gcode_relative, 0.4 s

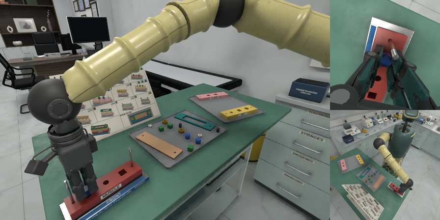R 740 244 75, 1 0 -100, 97 -25 1, 18. Camera 404 385 431, 48 -75 -44, -85 -53 -2

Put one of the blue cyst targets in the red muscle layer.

G91 G1 X-0.8 Y0.5 Z-9.1 A0.0 B0.0 C0.0 S0.0
